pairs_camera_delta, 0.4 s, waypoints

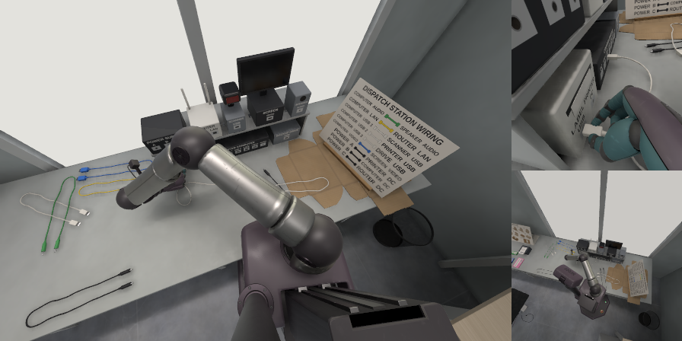R -339 5 813, -18 -21 96, 96 -23 13, 1, tips 11 37 123, 15 62 125, 7 45 63, -10 43 56, -22 42 51. Base. Head -6 61. Camera 753, 0 -49 -87

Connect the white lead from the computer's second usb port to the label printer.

position x=+3 y=+3 z=-1 rotation rx=+0.1 ry=-0.3 rz=-0.1 grip=-1 thumb thumb_x=+9 thumb_y=+26 thumb_z=-12 index index_x=+6 index_y=-31 index_z=-14 middle middle_x=+0 middle_y=+0 middle_z=+0 ring ring_x=+0 ring_y=+0 ring_z=+0 little little_x=+1 little_y=-1 little_z=+1 | base forward=+0 left=+0 turn_left=+0.0
